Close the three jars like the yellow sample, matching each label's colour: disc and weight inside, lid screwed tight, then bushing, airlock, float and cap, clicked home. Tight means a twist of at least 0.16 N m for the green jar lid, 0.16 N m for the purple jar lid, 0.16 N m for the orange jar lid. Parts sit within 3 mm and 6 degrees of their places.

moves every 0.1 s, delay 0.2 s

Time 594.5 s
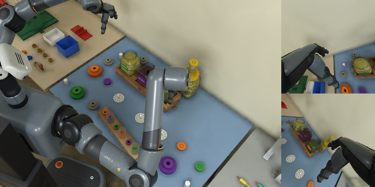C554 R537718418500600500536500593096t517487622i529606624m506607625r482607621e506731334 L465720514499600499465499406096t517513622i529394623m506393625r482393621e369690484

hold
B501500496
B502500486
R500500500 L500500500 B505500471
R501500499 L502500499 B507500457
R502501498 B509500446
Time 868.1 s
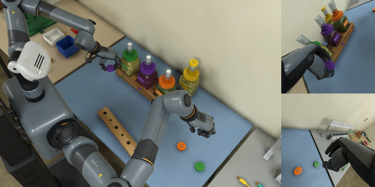C554 R560738383500600500599500485026t517526624i525568624m506568625r487540566e490700308 L466766489500600500404500471035t516480623i526430625m506428625r487458557e363691512

L525456497500493500500
L528458497500493500500e526478493
L533462496500494500500e531477490
L537466495500494500500
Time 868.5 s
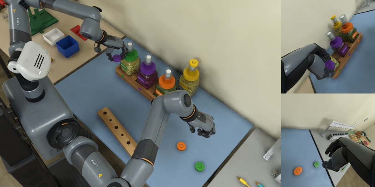C554 R560738383500600500599500485026t517526624i525568624m506568625r487540566e490700308 L478744487500600500409500459035t516480623i526430625m506428625r487458557e373682510

L542475495500493500500
L546484495500493500500
L547495495500493499500
L545502495500493499500
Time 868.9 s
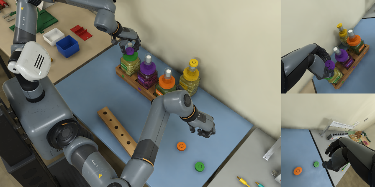C554 R560738383500600500599500485026t517526624i525568624m506568625r487540566e490700308 L494733485499600500413499451035t516480623i526430625m506428625r487458557e386675506

L534504496500493499500
L523504498501494499500
L511502500501496499500
hold
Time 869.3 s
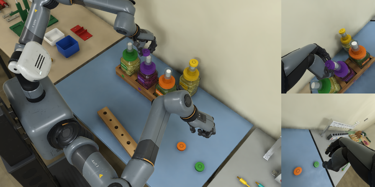C554 R561738383500600500599500485026t517526624i525568624m506568625r487540566e490700308 L511733483499600499418499442035t516480623i526430625m506428625r487458557e405673500

L499500500
hold
L500501500
L500504499
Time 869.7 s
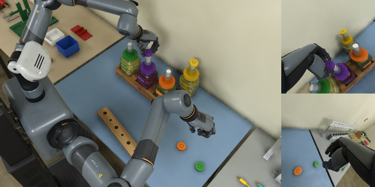C554 R560738383500600500599500485026t517526624i525568624m506568625r487540566e490700308 L513734483500600500420500440035t516480623i526430625m506428625r487458557e409673499

L500508498e502498498
L500508499
L500506500
L500504501
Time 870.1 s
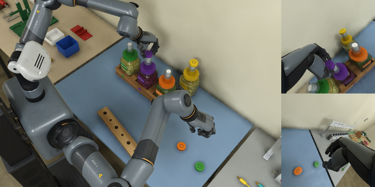C554 R560738383500600500599500485026t517526624i525568624m506568625r487540566e490700308 L513736483500600500420500441035t516480623i526430625m506428625r487458557e409673498

L500503502
L500502503
L501502502
L500503501
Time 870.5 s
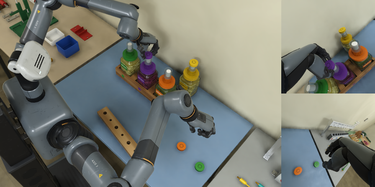C554 R561738383500600500599500485026t517526624i525568624m506568625r487540566e490700308 L513738483500600500420500441035t516480623i526430625m506428625r487458557e409673498

L500504500
L500504499
L500505499t502490498m500508497r500499499
hold
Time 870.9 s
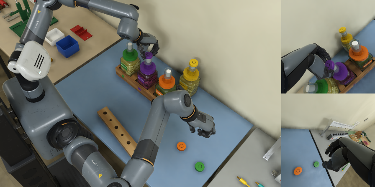C554 R560738383500600500599500485026t517526624i525568624m506568625r487540566e490700308 L513739483500600500420500441035t516480623i526430624m506428625r487458557e410673499

hold
hold
Lt500494500i500502500m500503499
Lt499500500i500501500m500500501
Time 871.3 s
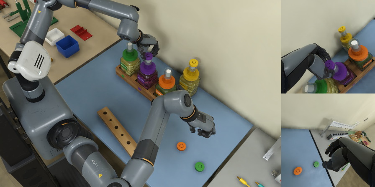C554 R560738383500600500599500485026t517526624i525568624m506568625r487540566e490700308 L513740483500600500420500441035t517481623i526430624m506429624r486457556e410674499

Lt500501500i500499500m500499500
Lt500502500i500498500m500499500
Lt500502500i500498500m500498500
L499499500t500503500i500497500m500497500
L500491500t500503500i501494500m500495500r500501504
L501485501t500502500r500503506
L508488508r500502507
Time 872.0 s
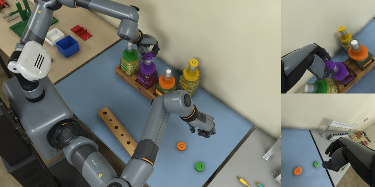C554 R561738383500600500599500485026t517526624i525568624m506568625r487540566e490700308 L513740483500600500420500441041t517484623i526427625m506425625r486457556e410674499

L515495514r500501506
L515500514r500500504
L510502510r500500503
L504504505
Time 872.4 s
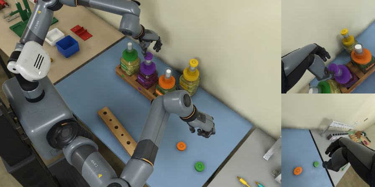C554 R560738383500600500599500485026t517526624i525568624m506568625r487540566e490700308 L516735486500600500420500440047t517486623i526422625m506422625r487460564e411674499

L501505501
L500509500
L500514500
L500518500t500499500
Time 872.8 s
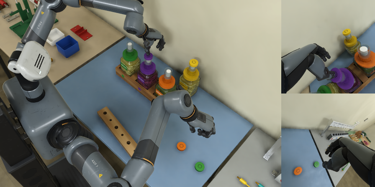C554 R560738383500600500599500485026t517526624i525568624m506568625r487540566e490700308 L519737489500600500420500441048t517486623i526422625m506421625r487460567e413676499

L500522501
L500522502t501500501
L500521503
L501514503t502502502
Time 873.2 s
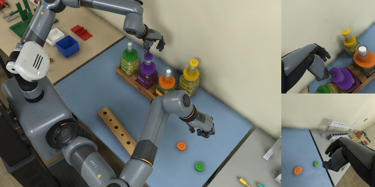C554 R560738383500600500599500485026t517526624i525568624m506568625r487540566e490700308 L519737488501600499419500441046t515484623i526422625m506421625r487460567e414677500

L501507503e499496497
L501500502t502503502
L499495500t502502501
L493495494
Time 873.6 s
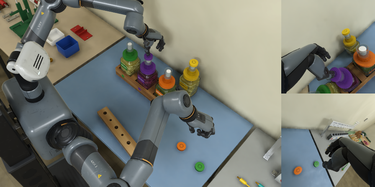C554 R560738383500600500599500485026t517526624i525568624m506568625r487540566e490700308 L519737489499600498419498441046t516485624i526422625m506421625r487460567e414677499

L488496489t500500499
L486498487t499499499
L487501488
L492501493
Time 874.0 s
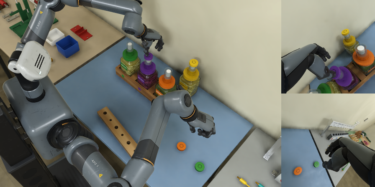C554 R561738383500600500599500485026t517526624i525568624m506568625r487540566e490700308 L517736487500600500420500441048t518486624i526422625m506421625r487460567e411674499

hold
hold
hold
L500507499t500495500i500505500m500505500
L500513499
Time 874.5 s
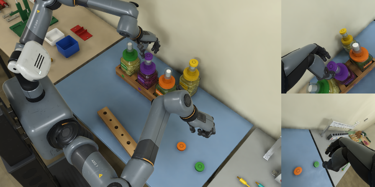C554 R560738383500600500599500485026t517526624i525568624m506568625r487540566e490700308 L513736483500600500420500441047t517485624i526422625m506421625r487460567e409673499

L500511500t500495500i500505500m500505500
L500505501t499496500i500505500m500505500
L500502500t499501500i500505500m500501500
Li500502500
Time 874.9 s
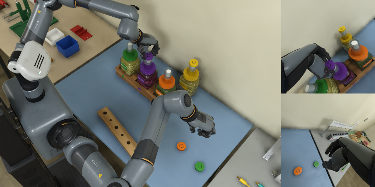C554 R561738383500600500599500485026t517526624i525568624m506568625r487540566e490700308 L513739483500600500420500441038t517481624i526426625m506426625r487460567e410674499

Lt500495499m500502499
Lt501490498i500503499m500505498r500500497
L499498500t501493499i500502499m500503499
L499497500r500500497
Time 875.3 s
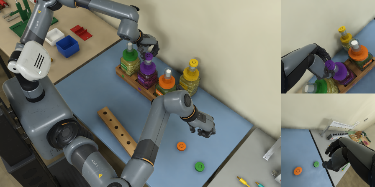C554 R561738383500600500599500485026t517526624i525568624m506568625r487540566e490700308 L513740483500600500420500441037t517481624i526429625m506427625r487460567e410674499

L500497500r500500497
Lm500504499r500500497
Lt500493499i500503500r500500497
Lt501492499i500504500m500505499r500500497
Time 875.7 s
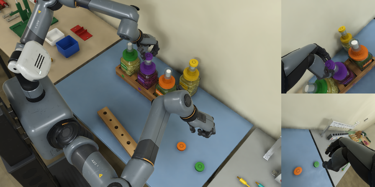C554 R561738383499600500599501485026t517526624i525568624m506568625r487540566e490700308 L513740483500600500420500441036t517480623i526428624m506427625r487460563e410674499

R499500501500501500500t500498500i500503501m500503500 Lt500494499i500503499m500503499
R495504507500505500500t500492500i501508501m500508500 Lt500498500i500501500m500501500r500500501
R490511514500509500500t500487500i501513500m500513500 Lt500501500i500499500m500499500
R487524520499511499500 Lt500501500i500498500m500499500
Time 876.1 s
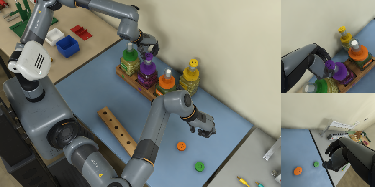C554 R560738384499600500599501484028t517525624i526570625m506569625r487540566e491700309 L513740483500600500420500441036t517480623i526429624m506427625r487460559e410674499

R486537522499511499500 Lt500502500i500498500m500498500
R488547519500511500500 Lt500503500i500497500m500497500
R490552515500512500500 L500499500t500504500i500495500m500496500r500500501
R492554511500512500500e519501522 L499492500500498500500r500500503
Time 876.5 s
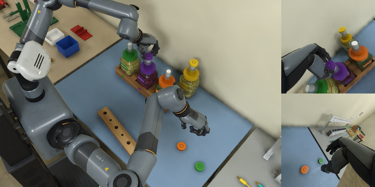C554 R555748391500600499595500470051t517513624i527581625m506581625r487540566e496698314 L513739483500600500420500441039t517482624i526427625m506426625r487460561e410674499

R495554508500511500500e519502523 L496484502500497500500m500498500r500500504
R497552506500511500500 L486479509500494500500i500499500r500500504
R497550503500512500500 L476479516500491500500r500500503e476491502
R498538502501511499500 L466485523500490500500e467494505
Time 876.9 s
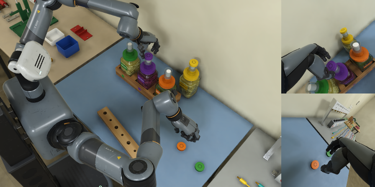C554 R552771396500600499589500454052t517513624i527581625m506581625r487540566e505699323 L513735484500600500421500439047t517485624i526422625m506422625r487460563e409673499

R499525501501510499500 L459492527500491500500e461498510
R499513500500507500500 L455497530500490501500e459503512
L455500530500490501500e459507511
L456503530500490501500e459510510
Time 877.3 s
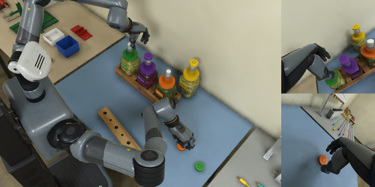C554 R551789397500600500580500440052t517513624i527581625m506581625r487540566e511703332 L499729493501600500430501428047t517486624i526422625m506421625r487460566e395670501

L456504530500490501500e459513509
L456506530500490501500e459516507
L456507530500490501500e459520506
L456507530500490501500e460523505
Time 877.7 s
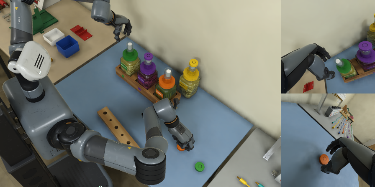C554 R551790397500600500578500438052t517513624i527581625m506581625r487540566e512703333 L479729506501600500442500419047t517486624i526422625m506421625r487460566e376675506

L456507530500490500500e461526503
L456508530500490501500
L456507530500490501500
L456507530501490501500
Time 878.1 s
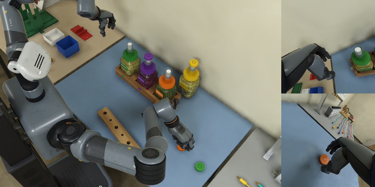C554 R551790397500600500578500438052t517513624i527581625m506581625r487540566e512703333 L460732519501600499455500411047t517486624i526422625m506421625r487460566e358685508

L457508530501490501500
L458507529500490501500
L461506527500490501500e477531491
L469505521500490501500e485523493
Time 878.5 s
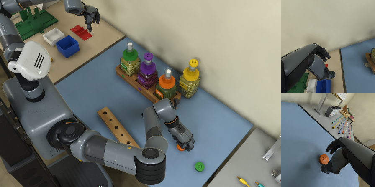C554 R551790397500600500578500438052t517513624i527581625m506581625r487540566e512703333 L441736532501600500469500405047t517486624i526422625m506421625r487460566e343700506

L479503515500491500500e491514495
L489502508501494501500
hold
R500500500
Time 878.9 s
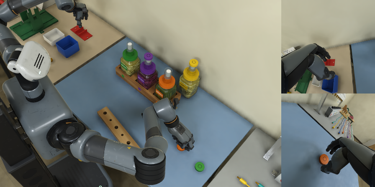C554 R551790397500600500578500438052t517513624i527581625m506581625r487540566e512703333 L427738541501600499483499402047t517486624i526422625m506421625r487460566e336711503

L501499500500500500500
R500501500
R502507498 L500500500
R504514496t500502500i500497500m500498500
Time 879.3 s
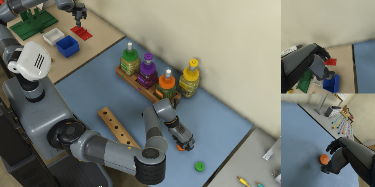C554 R551790397500600500578500438052t517513624i527581625m506581625r487540566e512703333 L426738542500600500485500401047t517486624i526422625m506421625r487460566e336711502

R503516497t500506499i500498500
R502514498t500504500i500498500m500498500
R500509500t500505500i500495500m500495500
R500504500t500504500m500495500
